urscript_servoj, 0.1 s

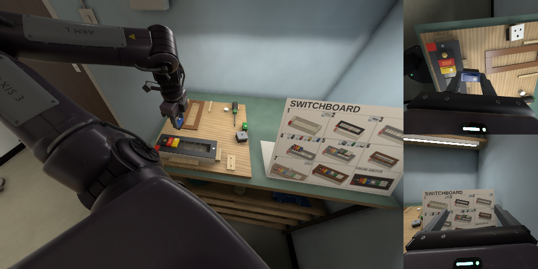R joints 14 27 19 142 -67 -29 -109, 496 -157 1146, 87 49 -7, 50 -86 11, 110. L joints 33 132 -27 134 -71 26 58, 293 441 1002, 9 10 -99, 86 49 13, 43. Torso joints 654. Base. Head 50 47. Camera 103 63 1365, 43 53 -73, 77 -64 0
servoj([0.2500, 0.4629, 0.3304, 2.4857, -1.1738, -0.5139, -1.9085]) # right
rq_move(0) # right
servoj([0.5826, 2.3050, -0.4626, 2.3350, -1.2448, 0.4523, 1.0086]) # left
rq_move(155) # left
set_torso([0.654])
set_base([0.000, 0.000, 0.0000])
set_head([0.8810, 0.8200])

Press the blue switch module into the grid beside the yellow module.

servoj([0.2475, 0.4620, 0.3314, 2.4875, -1.1734, -0.5141, -1.9096]) # right
servoj([0.5911, 2.3024, -0.4243, 2.4076, -1.2732, 0.5782, 1.2245]) # left
rq_move(177) # left
set_base([0.000, 0.000, 0.0001])
